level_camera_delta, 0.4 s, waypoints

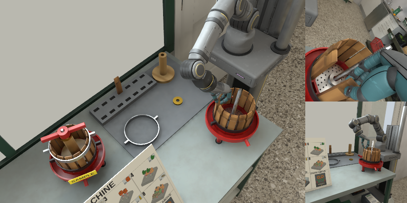R 201 837 614, 3 100 0, 100 -3 -1, 2, tips 12 30 104, 20 45 105, 5 44 105. Base. Camera 1024, -5 80 59, 100 6 0

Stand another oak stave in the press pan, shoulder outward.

R500512501500502501498t500509497i499496498m500493496 B500500500
